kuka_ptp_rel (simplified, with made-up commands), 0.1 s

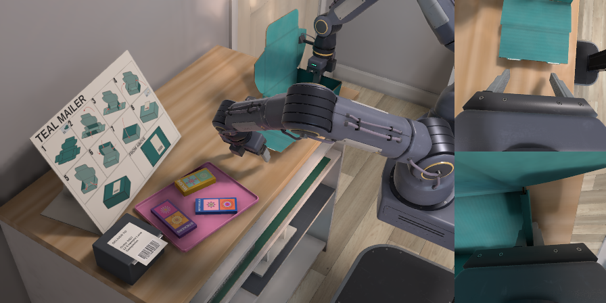R joints -16 48 -26 94 9 40 -9, 509 -188 21, 1 11 -99, 0 -99 -11, 9. L joints 36 49 31 89 -16 51 -92, 510 216 37, 0 -52 -86, -100 -1 0, 85. Torso joints 515. Base. Camera -83 1233 1040, 42 -63 -65, -83 -55 0

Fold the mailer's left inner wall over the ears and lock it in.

R: GRIP(0.0)
